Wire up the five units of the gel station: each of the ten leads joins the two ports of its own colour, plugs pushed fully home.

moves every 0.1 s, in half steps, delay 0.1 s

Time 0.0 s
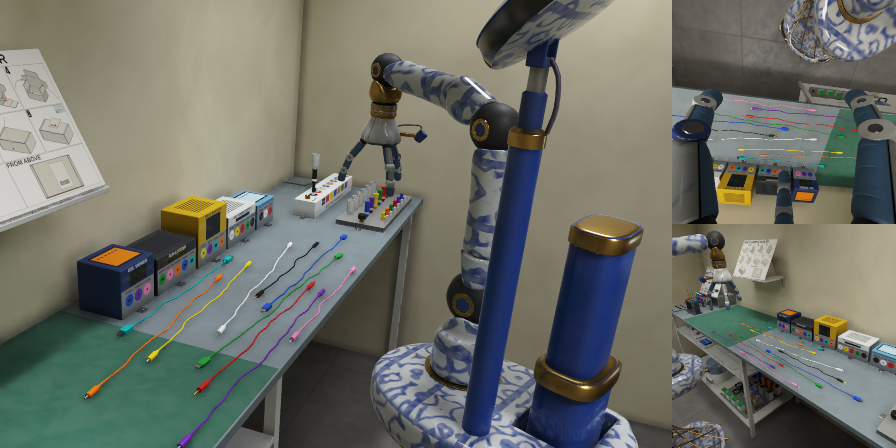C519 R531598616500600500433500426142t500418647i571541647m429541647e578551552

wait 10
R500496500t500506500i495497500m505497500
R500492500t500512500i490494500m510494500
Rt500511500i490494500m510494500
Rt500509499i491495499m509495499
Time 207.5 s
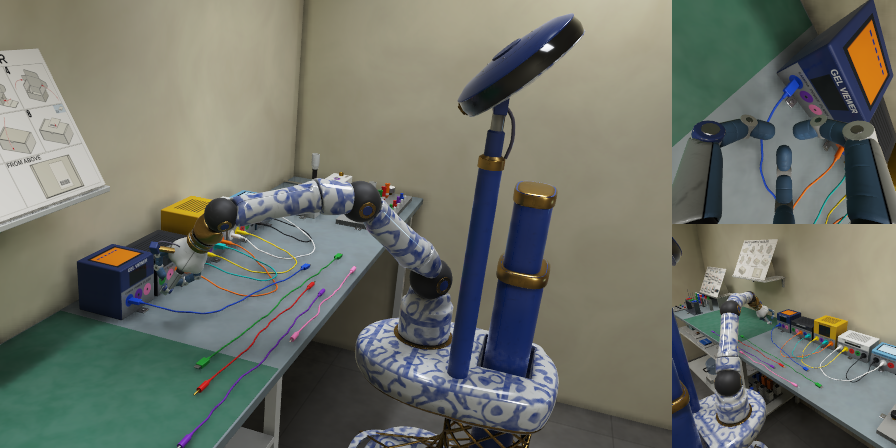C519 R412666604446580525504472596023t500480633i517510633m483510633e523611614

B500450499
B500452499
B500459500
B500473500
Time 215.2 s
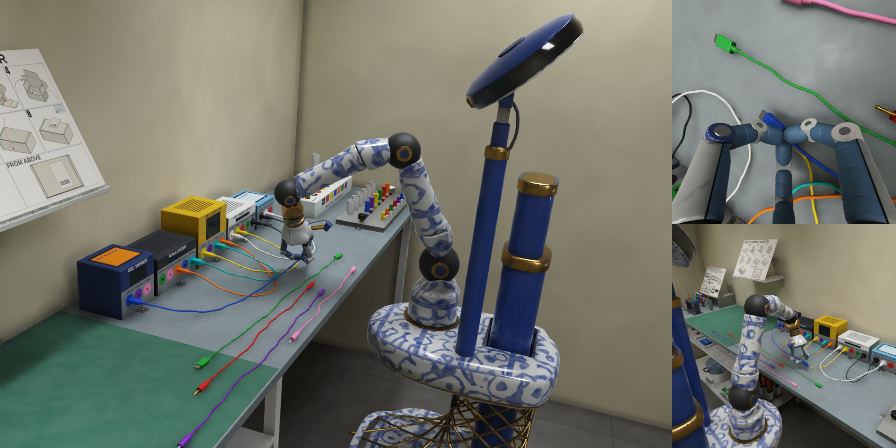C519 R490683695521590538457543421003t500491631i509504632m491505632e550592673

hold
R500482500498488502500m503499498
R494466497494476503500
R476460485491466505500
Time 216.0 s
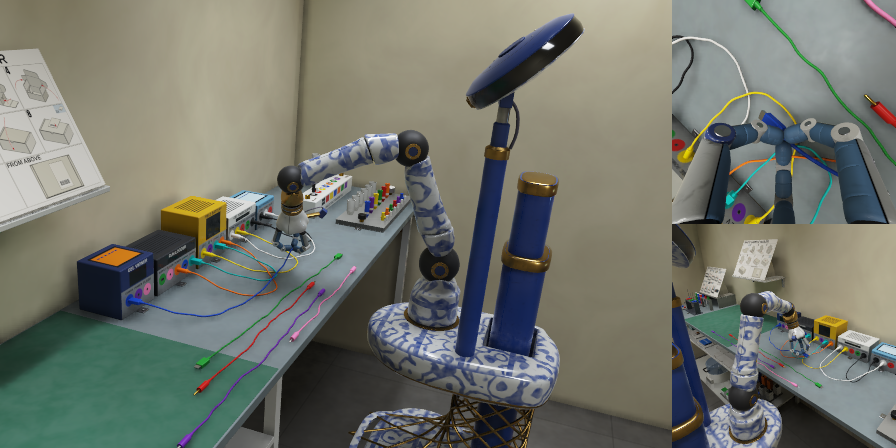C519 R480674690503594535487535407003t500491631i508504632m490505632e555590672

R434498460499448508500
R432500460501448508500
R432500462503450510500
R432500460505450513500
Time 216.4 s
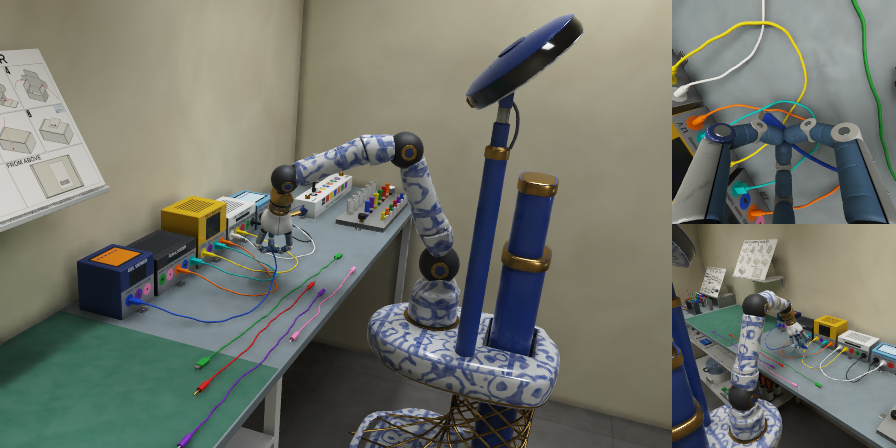C519 R467673682487594532517534408003t500491631i508504632m490505632e552591672

R432502460507450513500
R430500459509450513500
R432502462512452514500
R432504460514452514500
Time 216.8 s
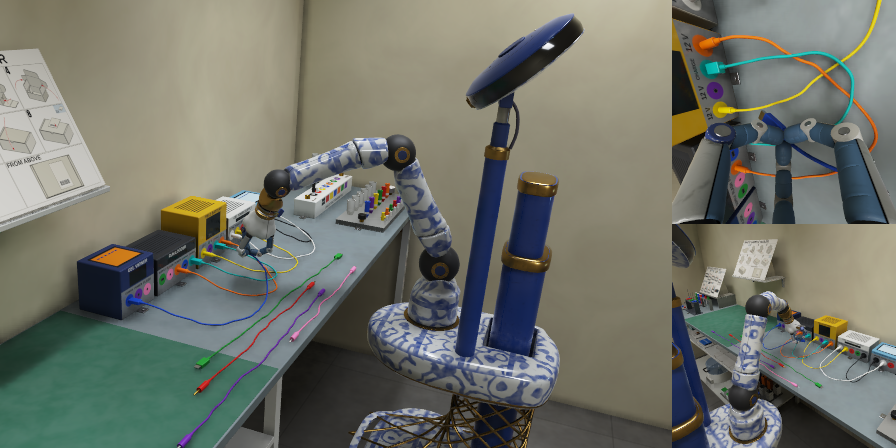C519 R449673673466590527551542425003t500491631i508504632m490505632e547594672

R432506460516452514500
R432512462518454514500
R434520466518458514500
R442526479515470512500
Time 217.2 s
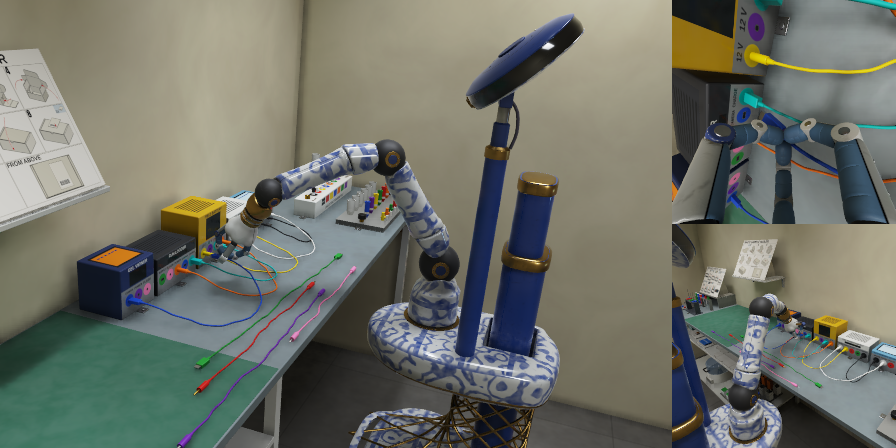C519 R435674665451584523567553449003t500491631i508504632m490505632e540597671

R454532495509482509500
R470528500
R481518504500498502500
R491510505
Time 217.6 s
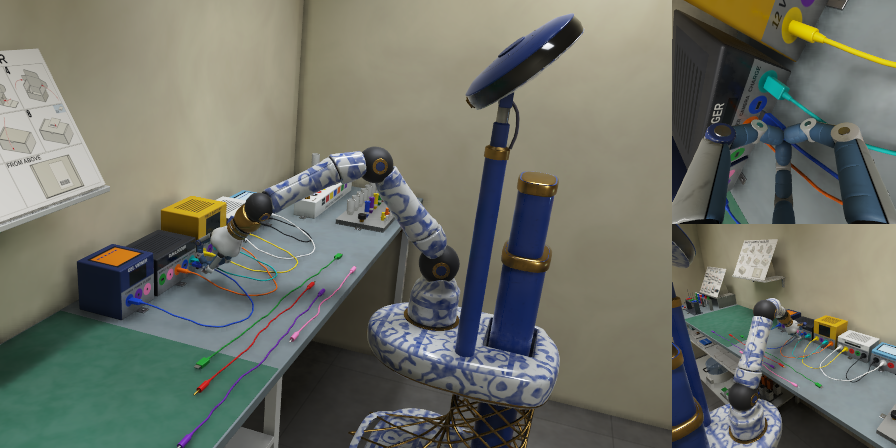C519 R422680661441578520572562469003t500491631i508504632m490505632e533602670

R496504503
hold
hold
hold
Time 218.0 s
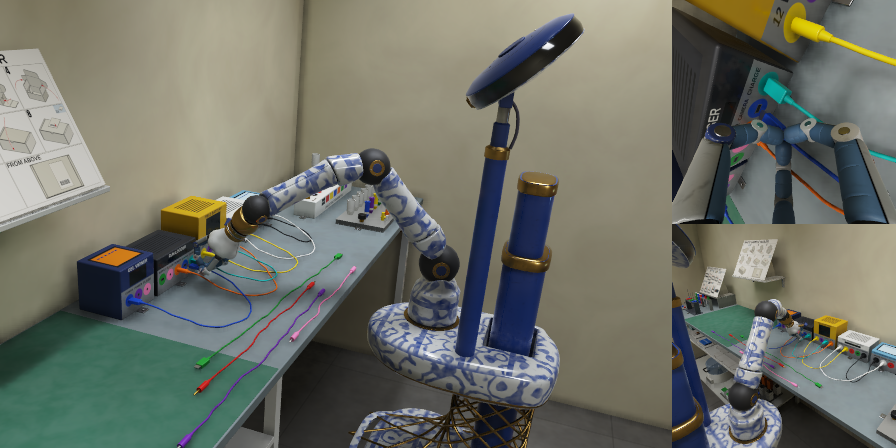C519 R421682662441578520572562469003t500491631i508504632m490505632e531603670

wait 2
R498502500
R498502502500502500500
R496502502
R496502502500502502500
R494502503
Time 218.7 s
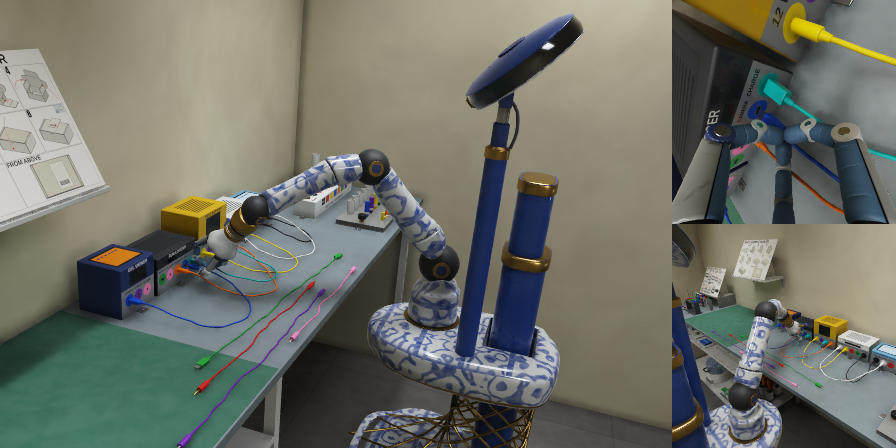C519 R420682662441578521571562468003t500491631i508504632m490505632e531604670

R492500503
R491500505
R492500503
R494500501
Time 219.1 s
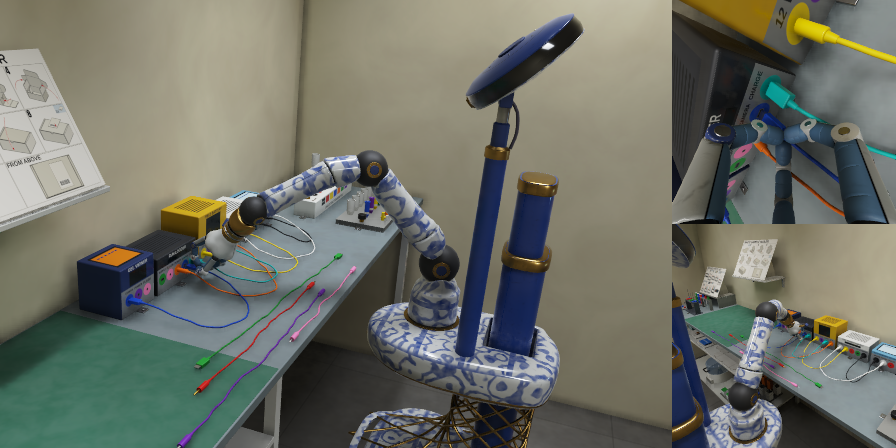C519 R419682663441578521571563468003t500491631i508504632m491505632e530605670

R496500502
hold
hold
hold
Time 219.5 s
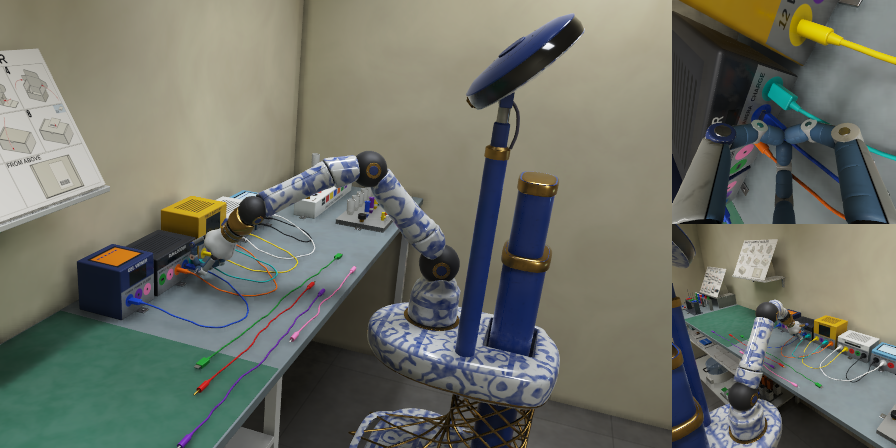C519 R418682663441578521571563468003t500492631i508505632m491506632e529605670

R494500503
R490500503
R489502505
R487500505
R489500505
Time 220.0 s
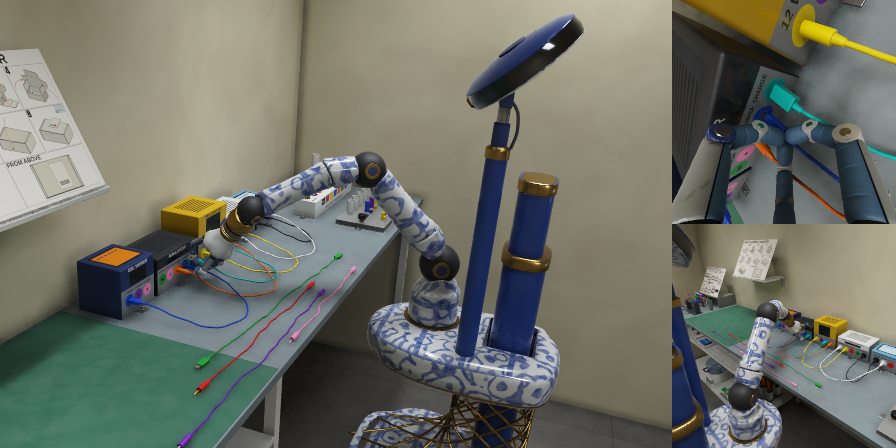C519 R417682663441578521571563468003t500492630i508506632m490506632e529606670

hold
hold
R487502505t500502499i494494495m506495496
R481502508t500508494i485489487m514490488
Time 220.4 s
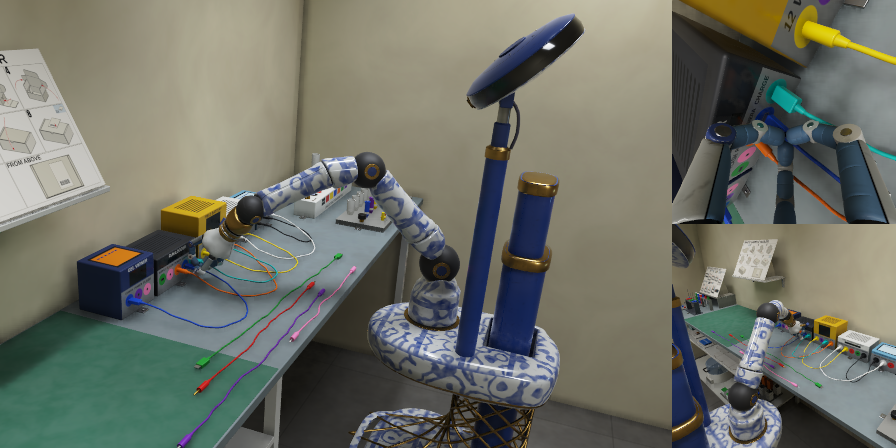C519 R417682663441578521571563468005t500492630i508507632m491508632e528606670

R477502509t500515488i477484476m522485477
R479502510t500516487i474483471m525484472
R479502510t500513489i473483471
Rt500513490m526483473
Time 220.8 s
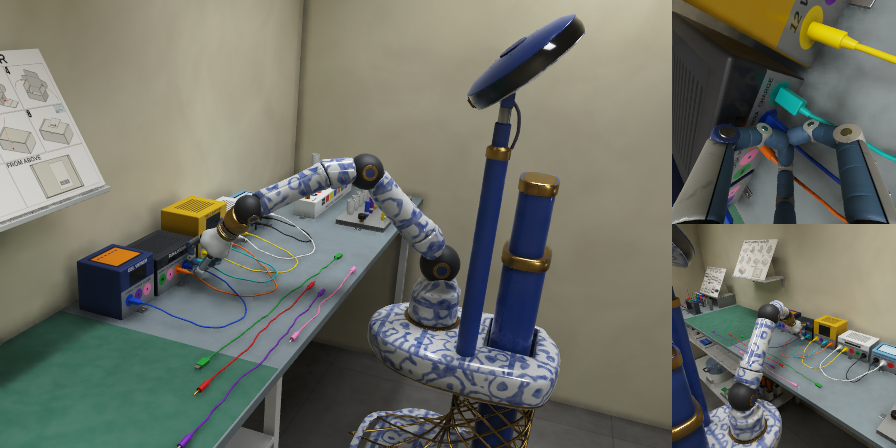C519 R416682663441578521571562467001t500497627i509507631m491508631e527607670

hold
hold
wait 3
R491504505t500510492i474482475m524483476
R502504502t500509493i476483477m523484478
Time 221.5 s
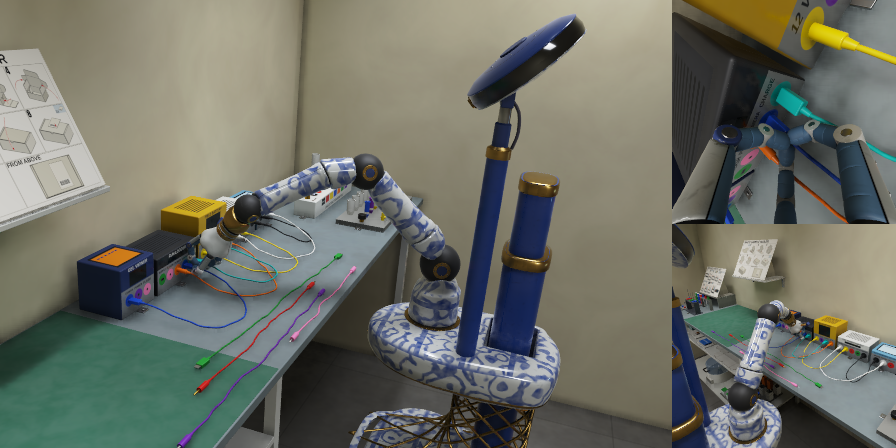C519 R416682664441578521571563467001t500498627i509508632m491508631e527607671

R502504502t500505495i481487483m517487484
R500504502t500496501i493495494m506495494
Rt500490504i503501499m497500500
Rt500490504i504502500m496502500
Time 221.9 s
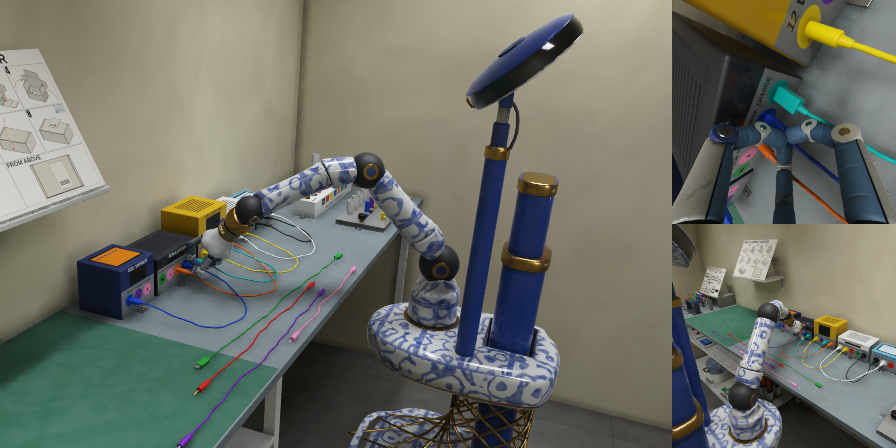C519 R416682663441578521571563468001t500494629i508505632m491505632e528606670

Rt500491504i505503501m496502501
Rt500494503i505503501m496502501
Rt500499501m496502502
Ri505503502m495502502
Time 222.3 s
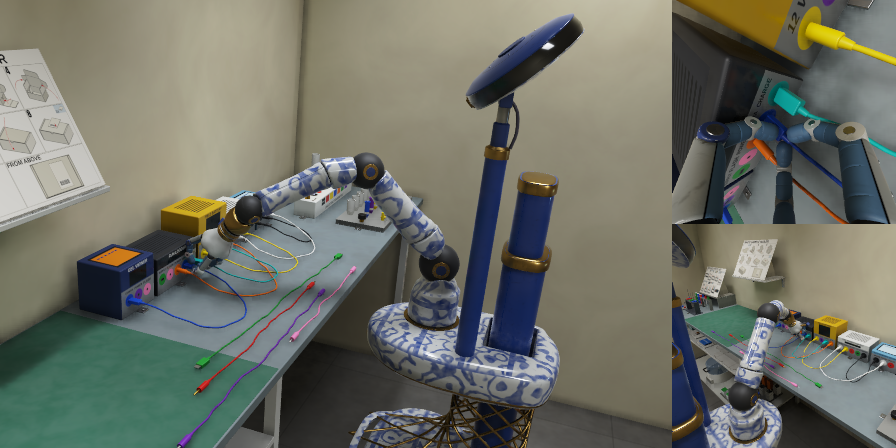C519 R416682664440578521571563468011t500484633i511506632m489507631e528606670

R504500498i505503502m495502502
R506500499t500498499i506504502m494503502
R508500497
R511496495t500497500i506504502m494504502
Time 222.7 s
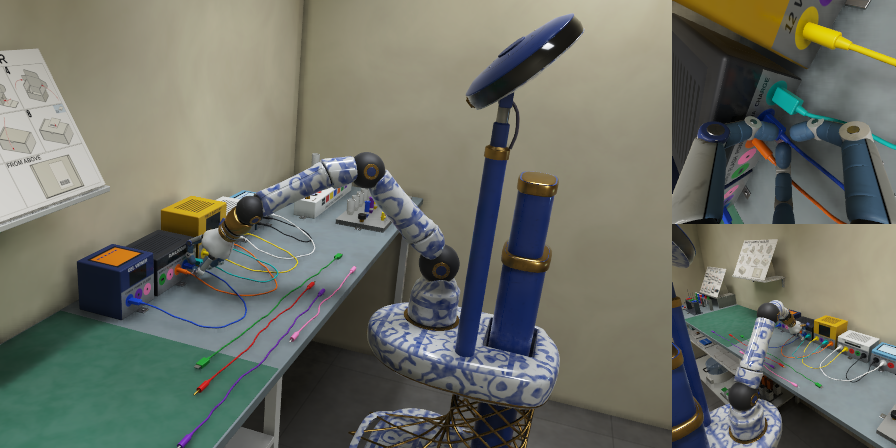C519 R417682664441578521571563467017t500484633i514508632m486507632e528606670

R511480495t500497500i507504501m493505501
R514466500498502498500
R532458516495512495500m497502500
R554460533489524493500i499499500m502499500
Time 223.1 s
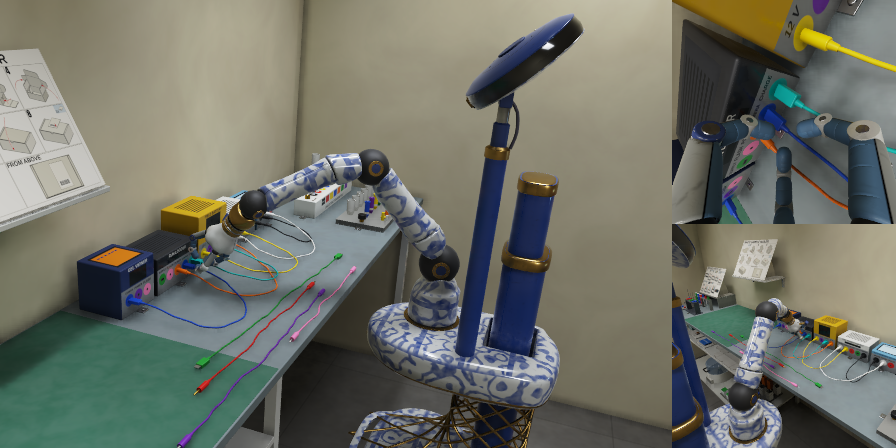C519 R420677663442578521571562465029t500481633i521512633m479512633e531604670

R575472545485532490500i497498499m504498499
R588484553483538488500i496498499
R594492558484542486500i497498499
R596498560484544486500
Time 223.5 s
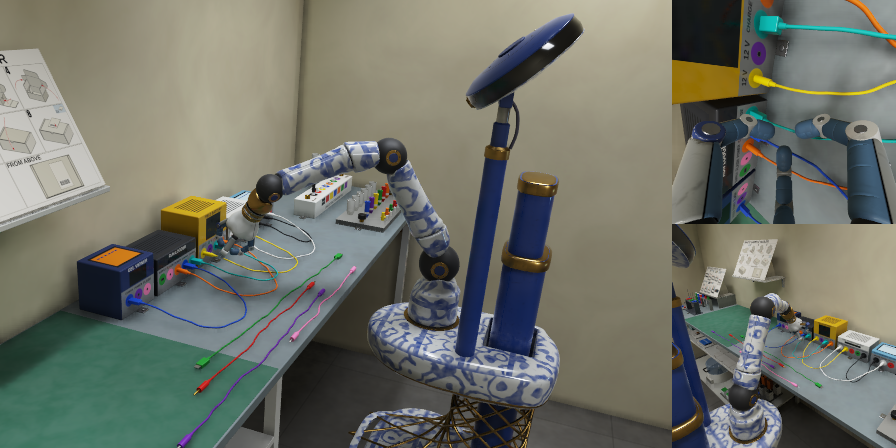C519 R438672674453585525562552442025t500480632i518511633m482510633e542596673

R596500560486546486500
R596500558490546487500
R596500560491546487500
R594500560493546487500
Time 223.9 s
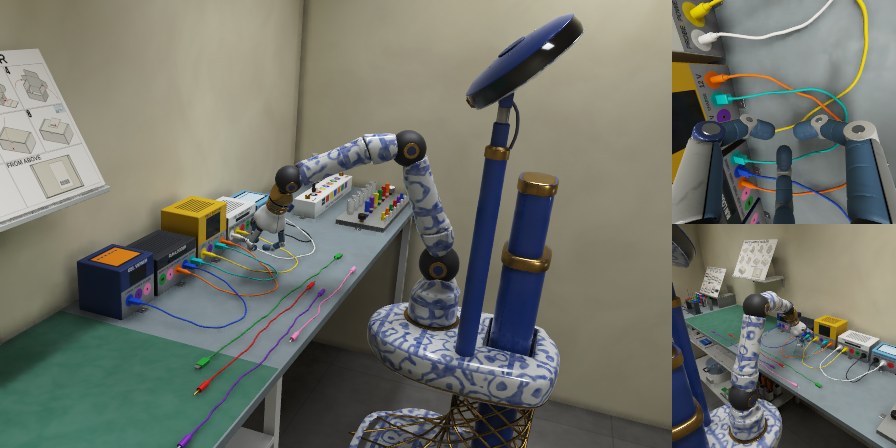C519 R459672686470591529542540419024t500480632i517510632m483510633e554590674

R596500560495546487500
R596500558497546490500
R596500560499548490500
R594502560501548490500
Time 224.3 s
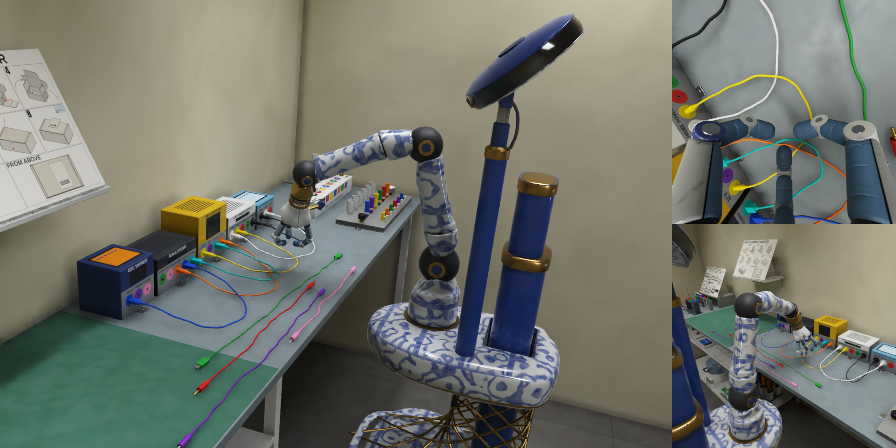C519 R478672698485593533518535408024t500480632i517510632m483510633e565587674

R596502560505548491500
R596504560507548491500
R592520557507548493500
R582538552509546493500
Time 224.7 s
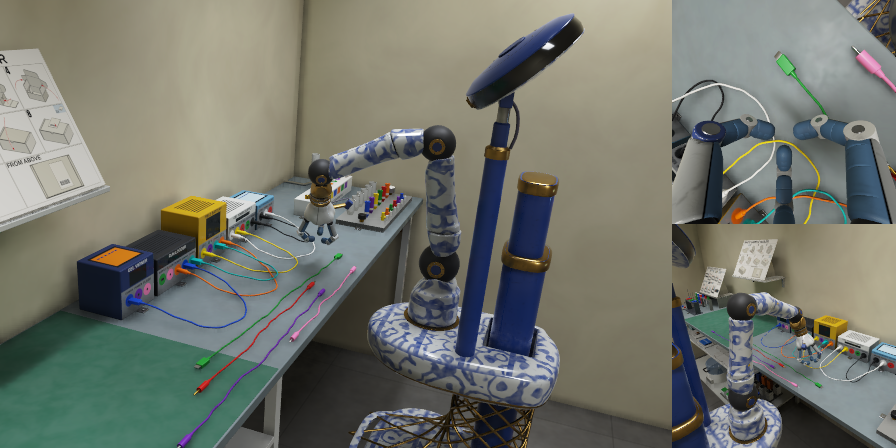C519 R502673712505592538483538409024t500480632i517510632m483510633e573585673

R560546539509534493500
R534548522507520495500
R517538510
R506526503
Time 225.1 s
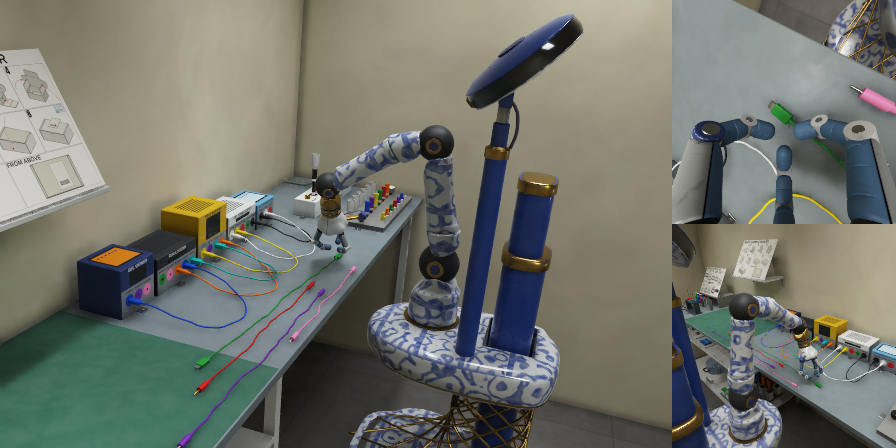C519 R514683719517590540465544417024t500480632i517510632m483510633e572586675

R500514500500502500500
R500506500
R500502500
hold
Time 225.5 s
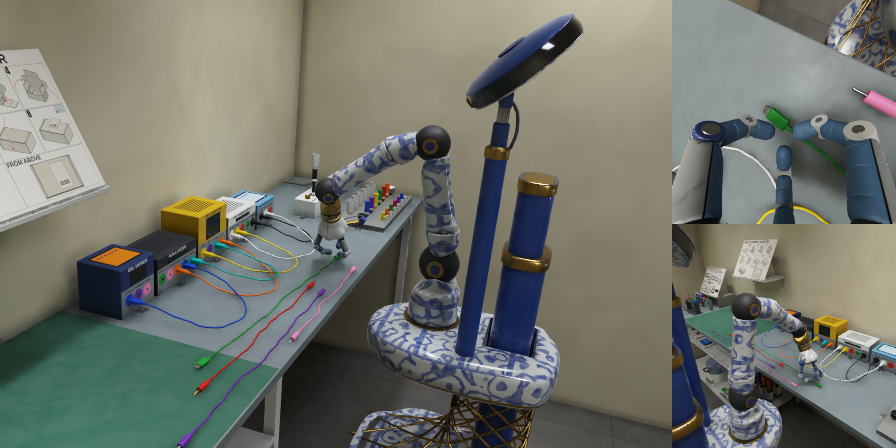C519 R514686719517590540464544418024t500480632i517510632m483510633e570586675

hold
R502508504
R503516506500502500500
R502520504
R502518502500502500500
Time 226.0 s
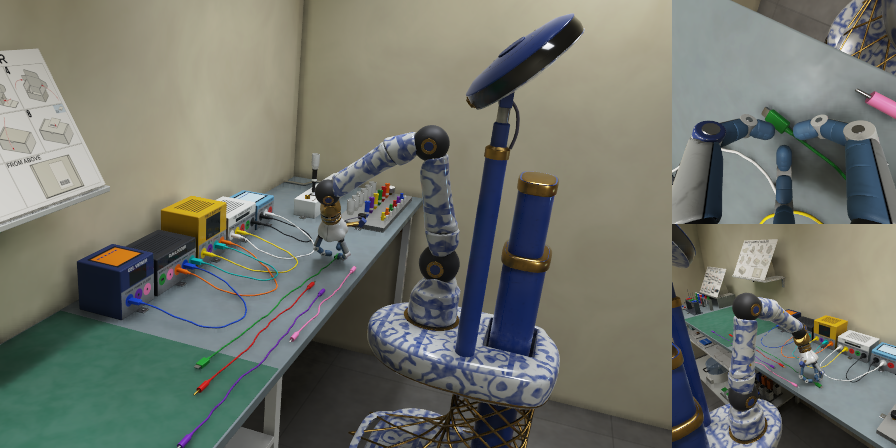C519 R515688720518590540464544418024t500480632i517510632m483510633e569586676

R500514502
R500510502
R500506500
hold
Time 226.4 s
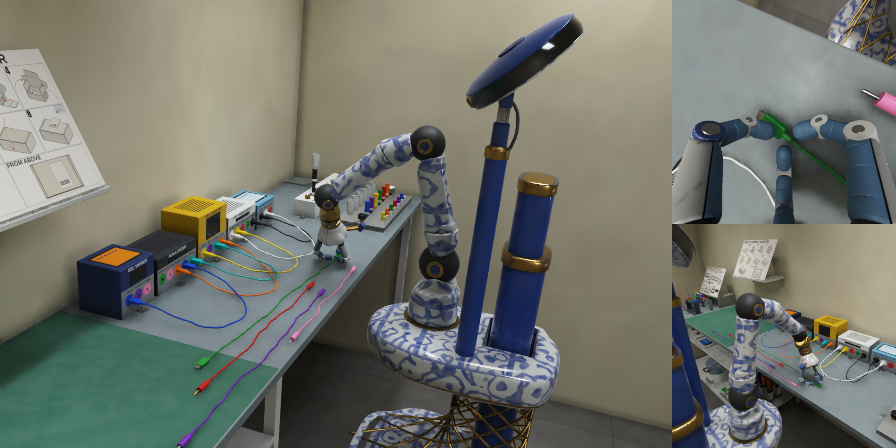C519 R515691720518590540463544418023t500480632i517509632m483510632e567587677

Ri500501501m500501501
Rt500504500i496499501m503499501
hold
Rt500504500i496499501m504499501
Rt500504500i496499501m504499501
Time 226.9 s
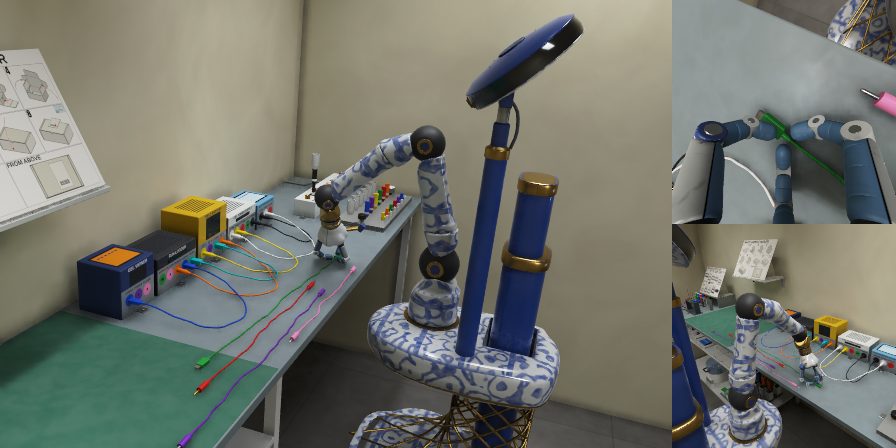C519 R515691720518590540463544418017t500483632i514508632m485508632e567587677

Ri496498500m504498500
Rt500503500i496498500m504498500
Rt500503501m503498500
Rt500503501i500499500
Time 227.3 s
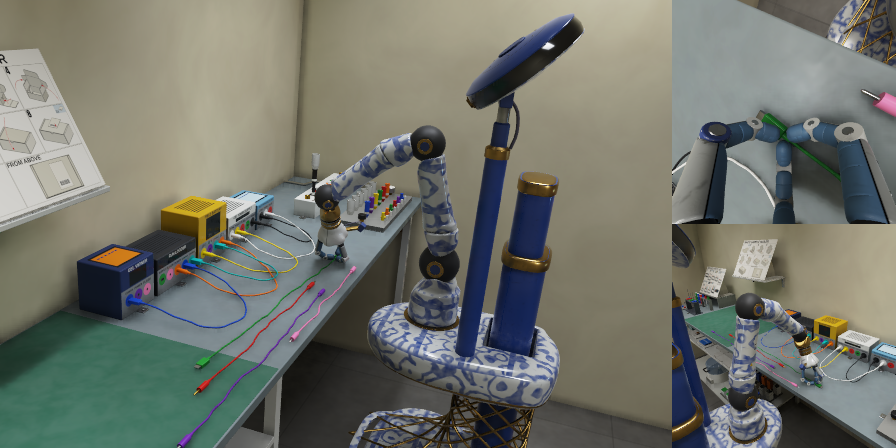C519 R515691720518590540463544418009t500486632i510506633m490506632e567587677

Rt500504501i500500499
Rt500500499i497498498m502498498
Rt500501498i495497497m504497497
hold
R500500500t500502500
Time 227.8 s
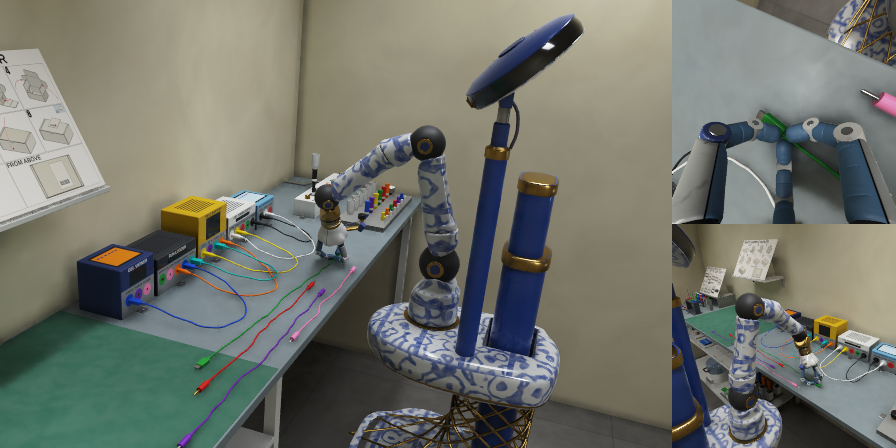C519 R515691720518590540463544418007t500487631i509505632m491505632e567587677

R500492500
R500486500
R500484500t500500501i498499498m502499498
R500482502i497499498m503499498
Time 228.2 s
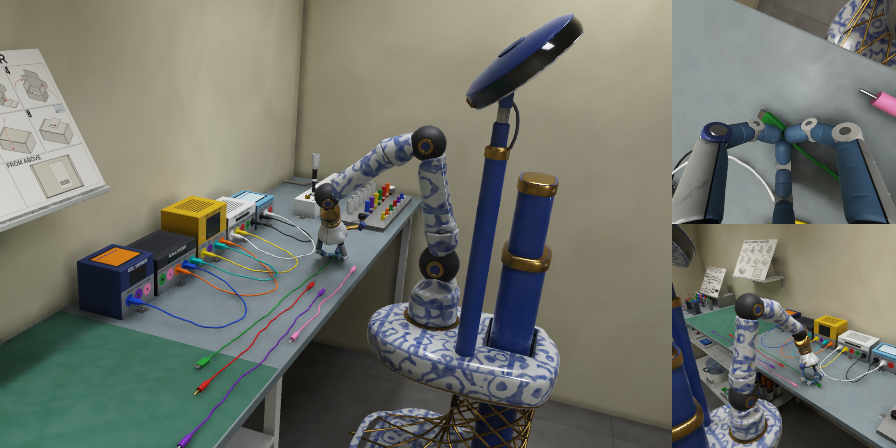C519 R515690720518590540463544418005t500488631i509504632m491504632e568586676

R502478502
R502478500t500501500
R500478500
R500484500
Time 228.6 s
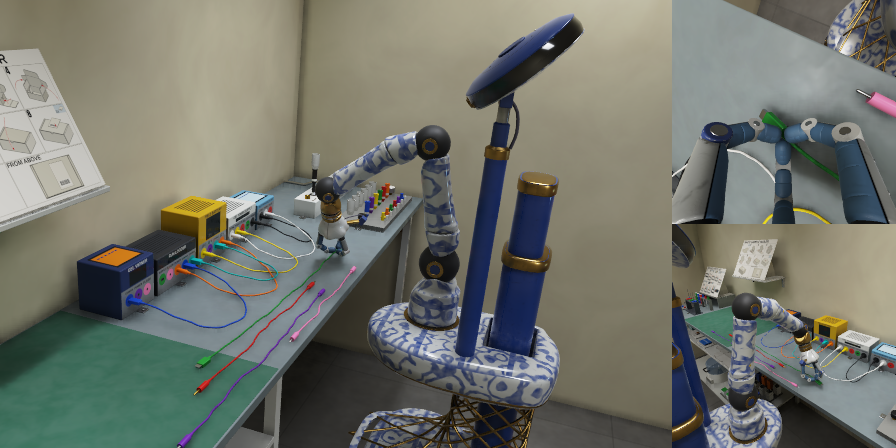C519 R515685720518590540463544418005t500488632i509504632m491504632e570586676

R500492500
hold
hold
R498484500498490502500
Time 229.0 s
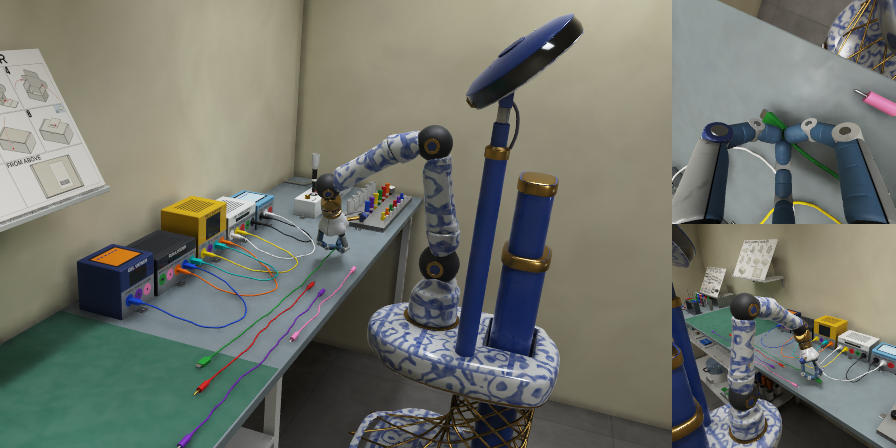C519 R515683720518590540463544418005t500488632i509504632m491504632e571586675

R496470503494476501500
R480464512492464503500
R459464521491456505500
R448472528493452505500
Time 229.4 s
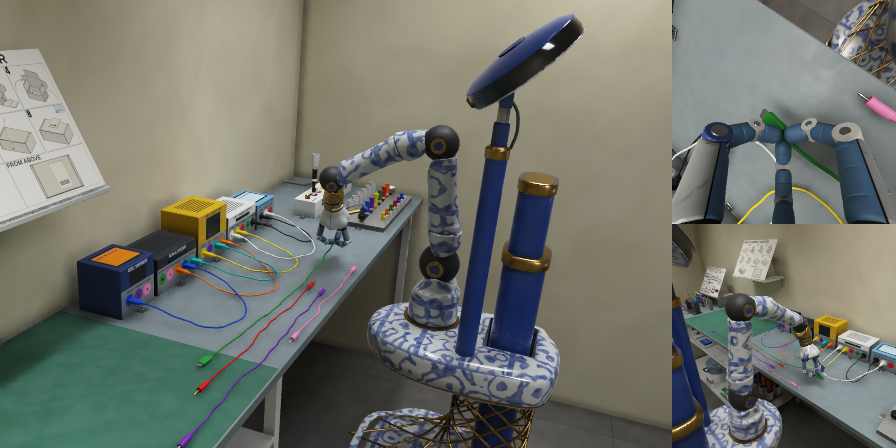C519 R514679721512591539473541413005t500488632i509504632m491504632e576585674

R442482531495450505500i496499498m504499498
R440492533497448506500t500501499
R438496533499450508500m504498498
R438498533501450508500
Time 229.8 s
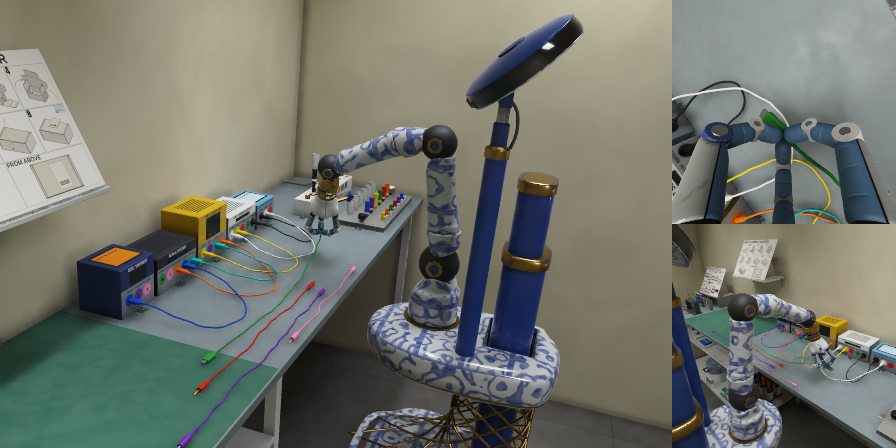C519 R500673728493594535510535407005t500488632i509504632m491504632e574585676

R438500533503450508500
R437500535505450511500
R437500535509450511500
R438502533511452511500i496499498
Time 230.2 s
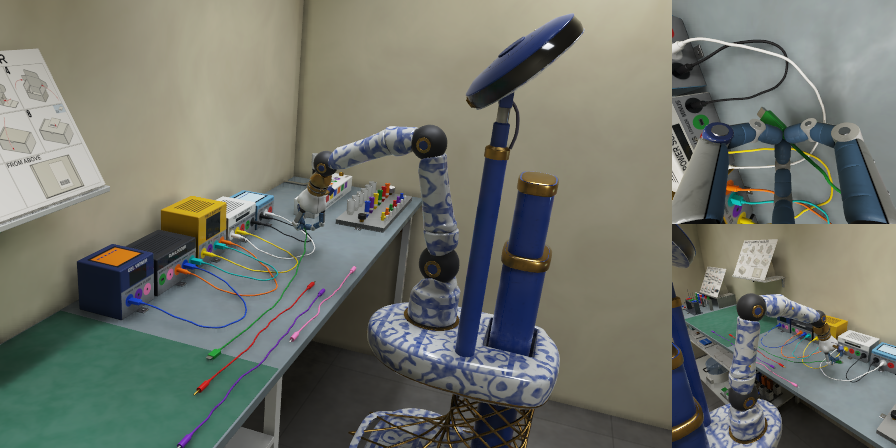C519 R485673735475592530542538418004t500489631i509504632m491503632e568587680

R440502531513454512500
R451502526511460511500
R461506522511468509500m505499498e495510542
R464506518511472507500e509512561
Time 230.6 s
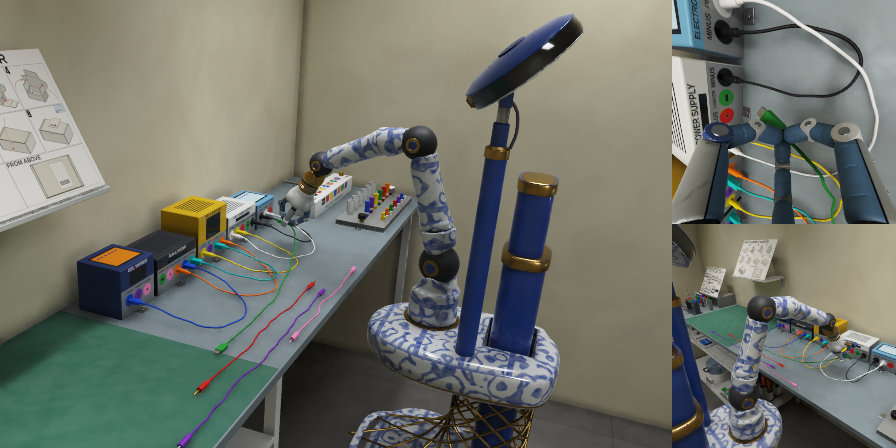C519 R472673742459588526564548440004t500489631i509504632m491503632e563589686

R459508521511470509500t500501500e514520582
R446514528515462512500e514534602
R442520527517464512500e506544599
R449526522511478509500i495499497e493542578
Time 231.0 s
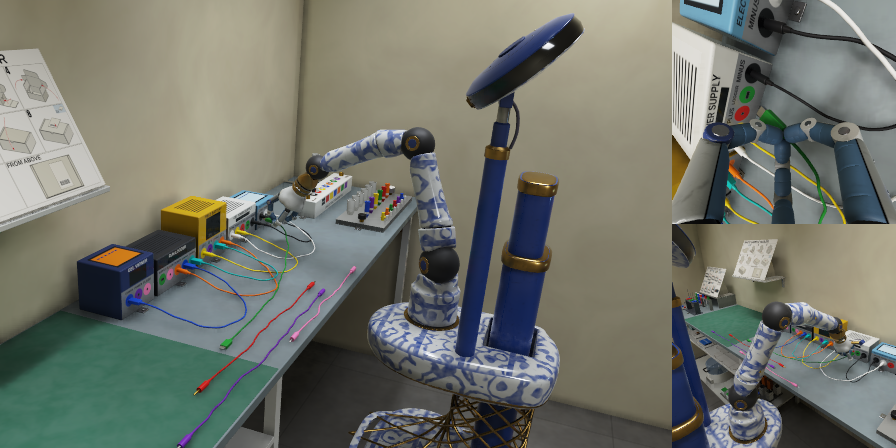C519 R464675747450583523572555458003t500490631i509504633m492503633e564594704

R462526514505490507500e486534551
R475522509
R487514505
R494508501e499508512
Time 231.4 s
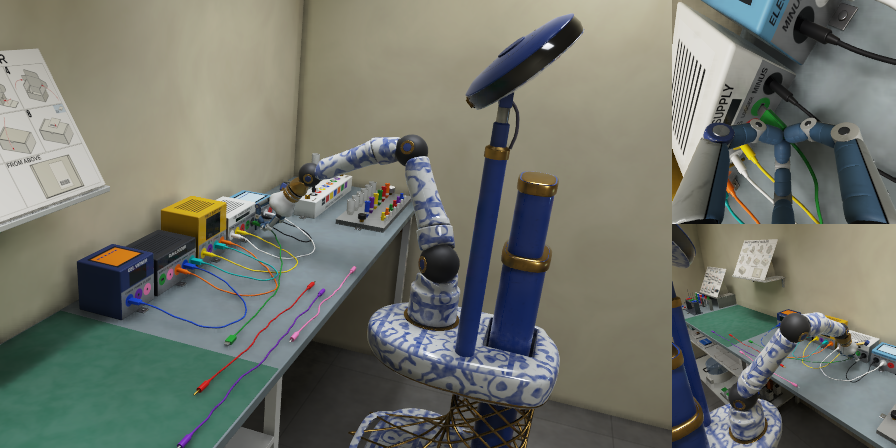C519 R453681751442579521574562474003t500490631i509504633m492503633e562601716

Rm505499497e503506510
hold
hold
R500500500500498500500
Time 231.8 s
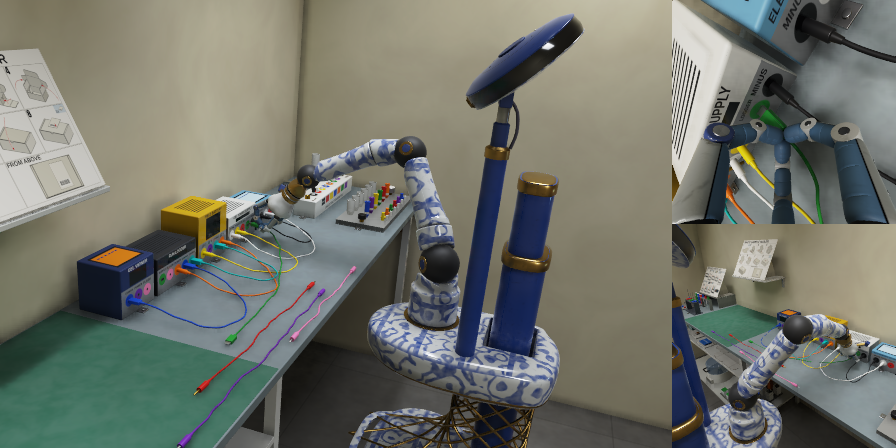C519 R452682751442579521574562474003t500490631i509504633m492503633e562603718

hold
hold
hold
R500500500500496496500
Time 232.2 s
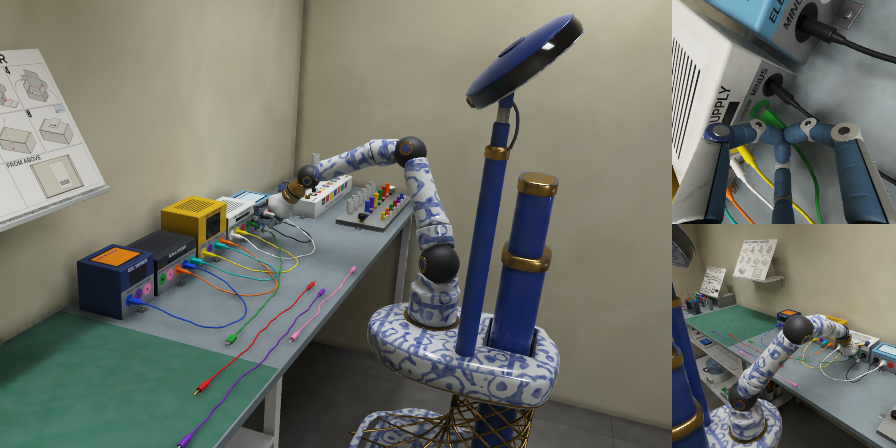C519 R452682751442579520574562474003t500490631i509504633m492503633e562603718

R500500498501492490500
R500502500501492488500e496516518
R498502500501492488500
R500500500501494490500e496514518
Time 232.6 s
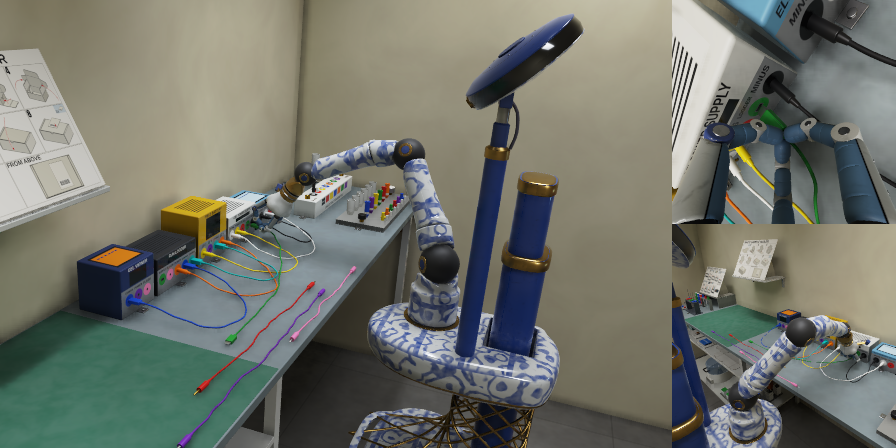C519 R452682751446582518580557479003t500490631i509504633m492503633e561605720

R498500500501496494500
R496500502e496512514
R492500503e496514514
R491500505e497512512
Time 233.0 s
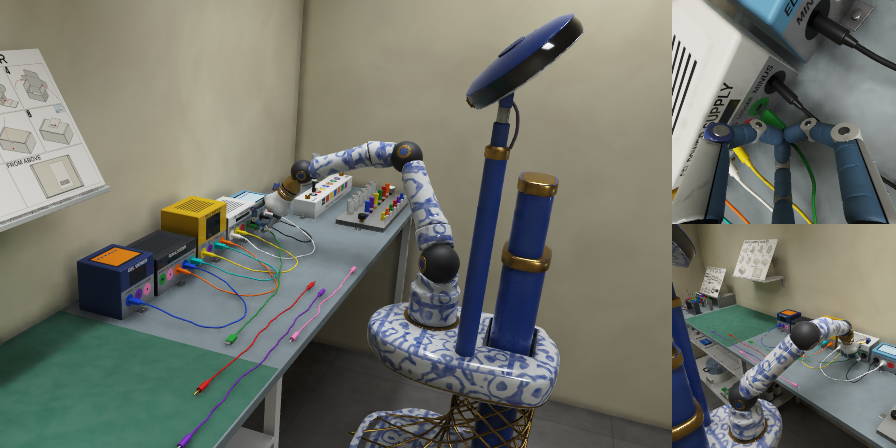C519 R451683751449584517583553481003t500490631i509504633m492503633e560608724

R492500503e497510510
hold
hold
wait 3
R494500503502498504500
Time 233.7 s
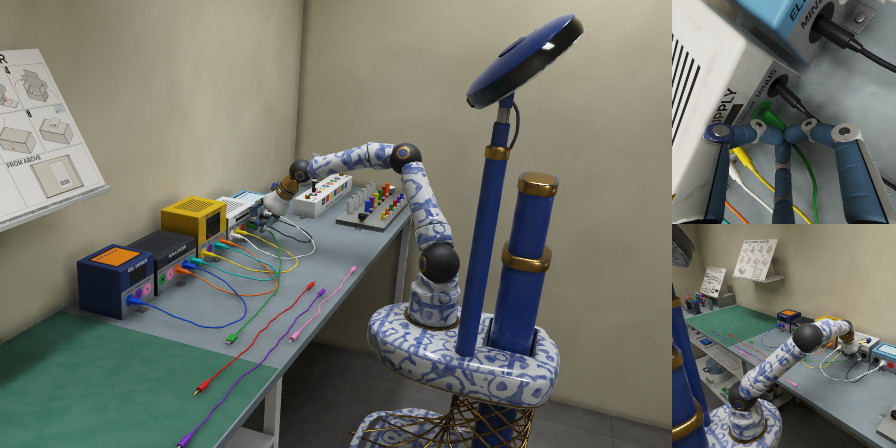C519 R450683752449584517583553481003t500490630i509505633m491504633e560610726

R490500503503498508500
R488498503503500510500i495497497
R487498505503500510500
R489500505
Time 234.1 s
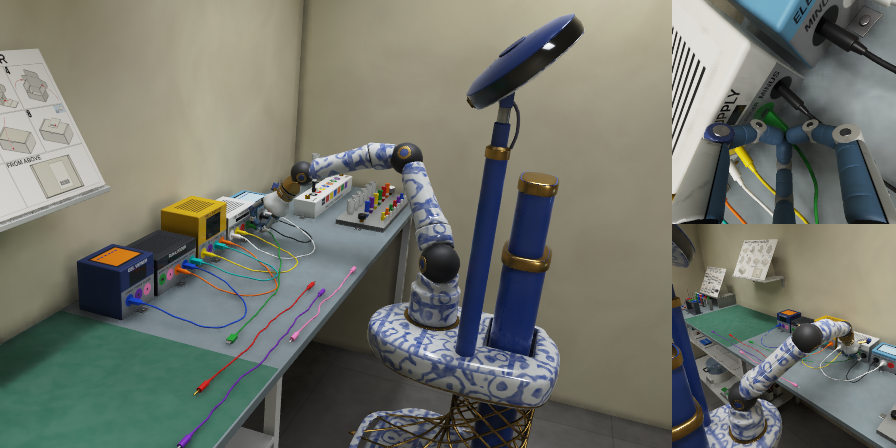C519 R450682752445582518580557482004t500490631i508507633m491506633e560609725

R492500503502500502500
hold
hold
hold
